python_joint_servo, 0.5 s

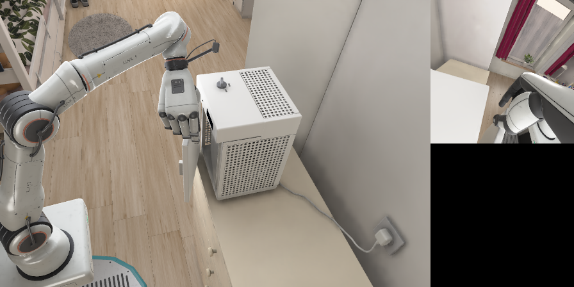R joints -24 17 69 -95 146 70, 584 69 356, 18 -9 -98, -33 -94 2, 10, tips 21 44 177, 22 89 178, 9 61 104, -14 56 92, -30 55 84. Torso joints 583. Camera 385 -549 1031, 26 62 -74, 94 -34 5
arm.servo_j([-0.419, 0.298, 1.196, -1.660, 2.542, 1.228])
arm.gripper.move(0.010)
arm.move_thumb(0.021, 0.044, 0.177)
arm.move_index(0.022, 0.089, 0.178)
arm.move_middle(0.009, 0.061, 0.104)
arm.move_ring(-0.014, 0.056, 0.092)
arm.move_little(-0.030, 0.055, 0.084)
torso.move(0.583)

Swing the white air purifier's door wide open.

arm.servo_j([-0.510, 0.188, 1.392, -1.401, 2.375, 1.490])
arm.move_thumb(0.021, 0.043, 0.177)
arm.move_middle(0.009, 0.062, 0.105)
arm.move_ring(-0.015, 0.057, 0.094)
